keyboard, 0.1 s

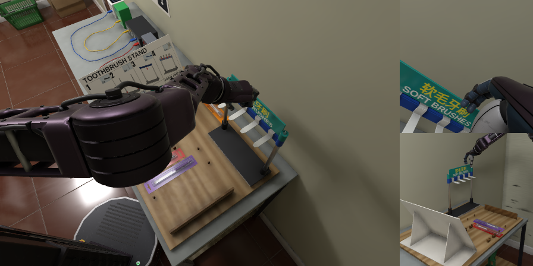R 96 501 396, 21 97 10, 91 -23 34, 40, tips 13 13 105, 20 66 105, 6 66 105, -8 34 54, -18 34 48. Base. Camera 893, -3 86 51, 100 4 0

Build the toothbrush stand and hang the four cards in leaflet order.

> a3 s1 x1 ring 0 0 1
